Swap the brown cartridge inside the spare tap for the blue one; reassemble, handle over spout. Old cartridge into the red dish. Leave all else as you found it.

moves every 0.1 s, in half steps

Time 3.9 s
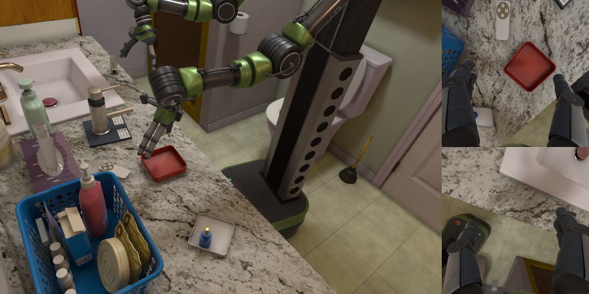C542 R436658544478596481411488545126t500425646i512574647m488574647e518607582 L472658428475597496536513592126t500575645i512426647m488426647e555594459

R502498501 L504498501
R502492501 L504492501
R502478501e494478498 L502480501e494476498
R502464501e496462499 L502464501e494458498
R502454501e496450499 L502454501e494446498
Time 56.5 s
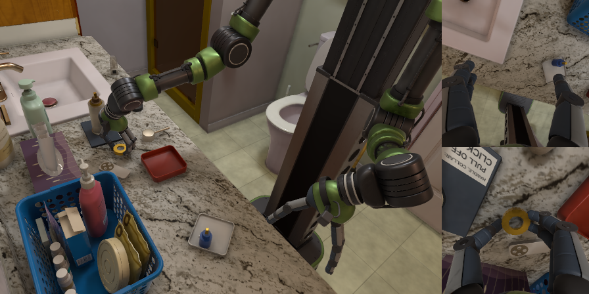C542 R438687446510599496594490467037t500472644i512527646m488526646e521603482 L560639339473594479422491562126t500575645i512426647m488426647e626613414

R503518503
Rt500532487i500471489m500473490
hold
hold
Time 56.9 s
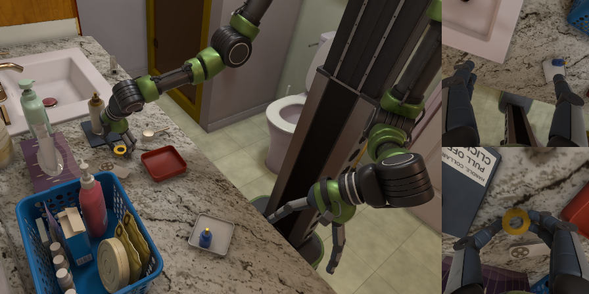C542 R438688446508600496594491467037t500473644i512527646m488527646e521602482 L560639339472594479422491562126t500575645i512426647m488426647e626613414

hold
Rt500516495i500485495m500486496
R503504503t500499500i500499500m500499500
R503502503t500498500i500501500m500501500
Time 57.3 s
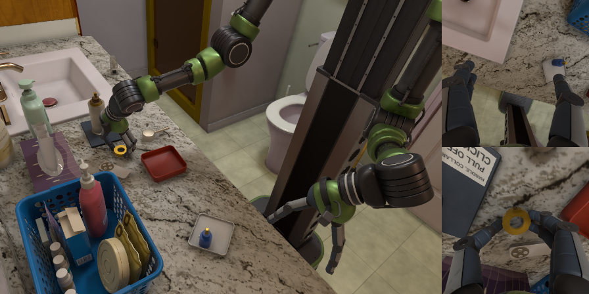C542 R438688445508600496594491467039t500473644i512529647m488528647e521603482 L560639339473594479422491562126t500575645i512426647m488426647e626613414

R503498503t500497500i500502500m500502500
R501486503t500496501i500502500m500502500
R501470503501500498500t500493501i500505500m500505500
R499442504500506500500t500492501m500506500
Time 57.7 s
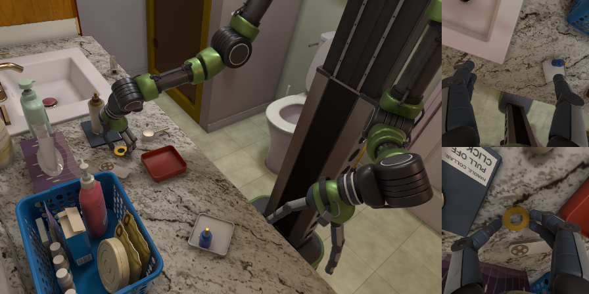C542 R438686446509600496594490466048t500467644i512533647m488532647e522603482 L559639339473594479422491562126t500575645i512426647m488426647e626613414

R495416507502510501500t500495501m500504500
R483396511501516503500
R468384518502520501500
R452386525502522501500
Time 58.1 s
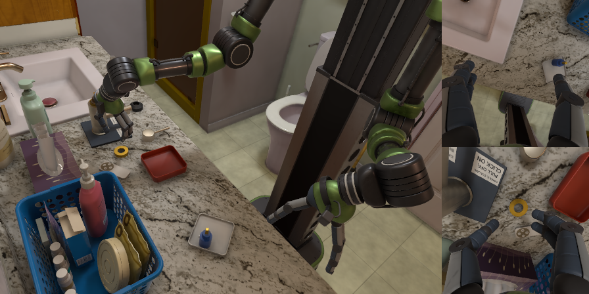C542 R434668448508600496590492458054t500463645i512535647m488535647e523604483 L560639339473594479422491562126t500575645i512426647m488426647e626613414

R440388531502522501500
R434394535501522503500
R431394538501522503500
R438400548501522503500
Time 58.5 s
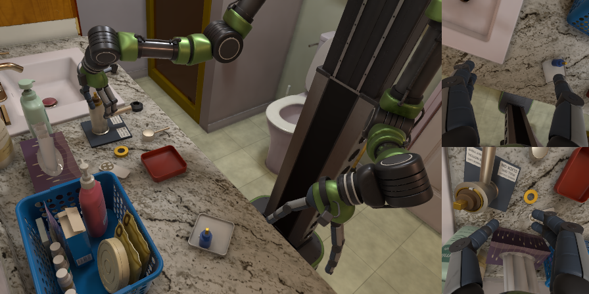C542 R423650453506600496584493446054t500463645i512535647m488535647e515599482 L560639339473594479422491562126t500575645i512426647m488426647e626613414

R446410559501522503500
R468444576502522501500
R485478582502520501500
R493508572502516501500
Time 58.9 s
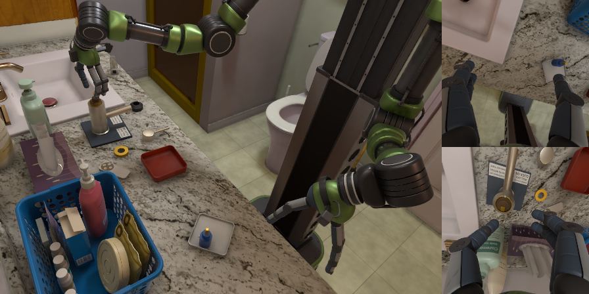C542 R417642465505600496577494436054t500463645i512535647m488535647e509596484 L560639339473594479422491562126t500575645i512426647m488426647e626613414

R490518550501510503500
R490514526501506503500
hold
hold
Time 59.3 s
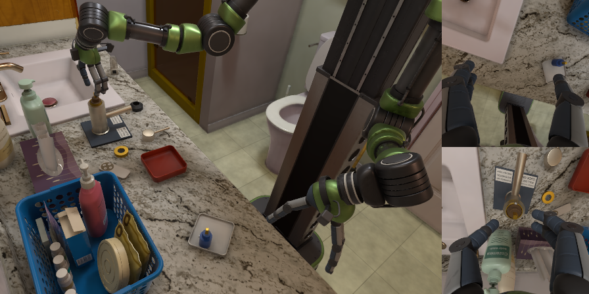C542 R415644470504600496574495433054t500463645i512535647m488535647e508597487 L560639339473594479422491562126t500575645i512426647m488426647e626613414

hold
hold
hold
hold
R500510500t500505500i500495500m500495500
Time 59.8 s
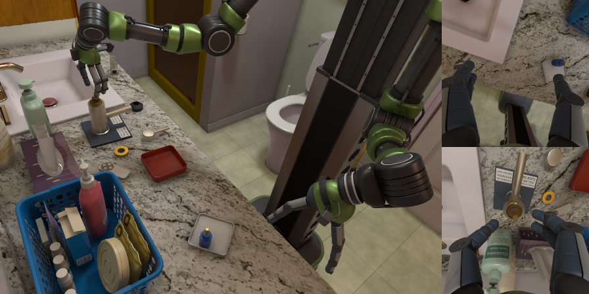C542 R415644470504600496574495433054t500464645i512535647m488535647e509597487 L560639339473594479422491562126t500575645i512426647m488426647e626613414

R499522502
R499536502t500505500i500495500m500495500
R499546502t500505500i500494500m500495500
R502546501500500500500t500505500i500495500m500495500
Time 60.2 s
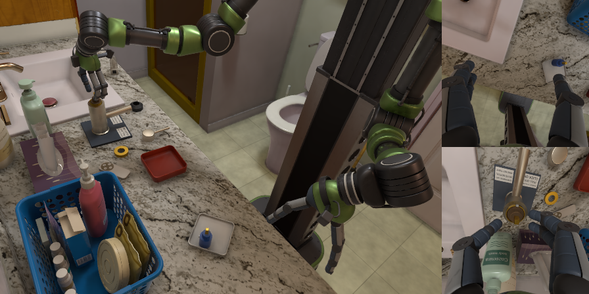C542 R415651470504600496574495433042t500470645i512529647m488529647e508597487 L560639339473594479422491562126t500575645i512426647m488426647e626613414

R502538501t500505500i500494500m500495500
R502522501t500505500i500494500m500495500
Rt500505500i500494500m500495500
Rt500505500i500494500m500495500
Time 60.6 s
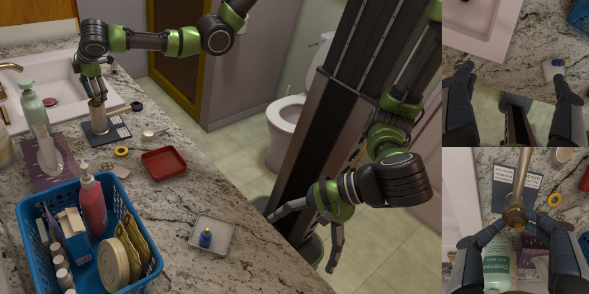C542 R415655470504600497574495433030t500476645i512522647m488523647e508597487 L560639339473594479422491562126t500575645i512426647m488426647e626613414

Rt500505500i500494500m500495500
Rt500505500i500498500m500495500
Rt500505500i500499499m500495500
Rt500505500i500500499m500499500
